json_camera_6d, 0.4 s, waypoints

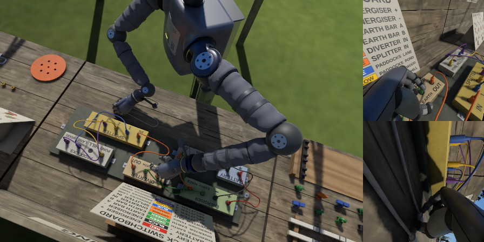R -346 -69 1185, -73 -3 69, -44 79 -43, 8, tips 14 31 125, 15 64 126, 6 44 74, -10 41 66, -22 39 60. L -106 174 942, -48 -14 86, 76 -56 33, 17, tips 15 -25 124, 15 -69 125, 6 -44 74, -10 -40 66, -21 -40 59. Base. Camera 1081, 9 -43 -90
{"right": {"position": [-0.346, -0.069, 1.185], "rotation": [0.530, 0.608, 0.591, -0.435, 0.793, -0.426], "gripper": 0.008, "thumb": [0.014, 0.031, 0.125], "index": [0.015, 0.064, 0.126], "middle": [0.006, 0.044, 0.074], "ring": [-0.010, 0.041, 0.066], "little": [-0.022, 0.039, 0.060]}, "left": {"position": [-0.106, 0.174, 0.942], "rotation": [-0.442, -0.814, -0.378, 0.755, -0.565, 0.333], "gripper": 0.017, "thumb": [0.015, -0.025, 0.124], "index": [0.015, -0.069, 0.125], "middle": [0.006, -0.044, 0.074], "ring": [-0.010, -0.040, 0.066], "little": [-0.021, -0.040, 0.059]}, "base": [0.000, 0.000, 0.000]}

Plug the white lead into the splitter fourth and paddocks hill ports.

{"right": {"position": [-0.346, -0.069, 1.187], "rotation": [0.532, 0.607, 0.590, -0.436, 0.794, -0.423], "gripper": 0.000, "thumb": [0.016, 0.041, 0.122], "index": [0.017, 0.051, 0.123], "middle": [0.006, 0.044, 0.073], "ring": [-0.010, 0.041, 0.065], "little": [-0.021, 0.039, 0.059]}, "left": {"position": [-0.106, 0.174, 0.942], "rotation": [-0.442, -0.814, -0.378, 0.755, -0.565, 0.333], "gripper": 0.016, "thumb": [0.015, -0.024, 0.124], "index": [0.015, -0.069, 0.125], "middle": [0.006, -0.043, 0.074], "ring": [-0.010, -0.040, 0.066], "little": [-0.021, -0.040, 0.059]}, "base": [0.000, 0.000, 0.000]}
